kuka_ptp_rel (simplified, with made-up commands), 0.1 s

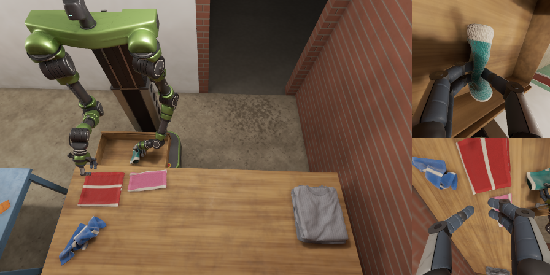R joints -15 -6 134 -20 -80 -157, 478 -159 1109, 21 0 -98, -96 21 -21, 24, tips 0 -21 145, 12 20 146, -12 20 147. L joints -28 -18 65 97 -60 47, 202 -30 732, 0 -57 -82, -4 -82 57, 3, tips 0 5 144, 12 -16 144, -12 -15 146. Torso joints 764. Base. Camera 895 474 2293, -46 2 -89, 3 100 0

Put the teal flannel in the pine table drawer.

R: GRIP(24.0)
L: PTP_REL {A1 2.57, A2 0.34, A3 -1.40, A4 -1.16, A5 -1.93, A6 -1.39}
L: GRIP(0.0)
